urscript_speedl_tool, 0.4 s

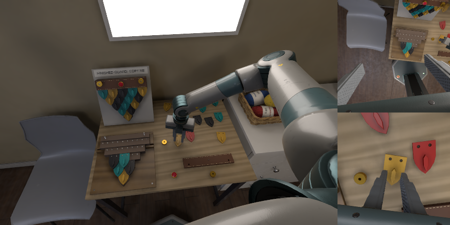R 53 736 430, 0 100 0, 98 0 -17, 28. L -361 79 377, 0 100 0, 93 0 37, 128. Base. Head -21 50. Camera 769, 0 77 64, 100 0 0

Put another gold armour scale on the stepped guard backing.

speedl(in_tool([-0.002, -0.002, 0.000, 0.00, 0.00, 0.00]), a=5) # right
rq_move(199) # right
speedl(in_tool([0.000, 0.000, 0.000, 0.00, 0.00, 0.00]), a=5) # left
rq_move(0) # left
set_base([0.000, 0.000, 0.000])
set_head([0.00, 0.00])
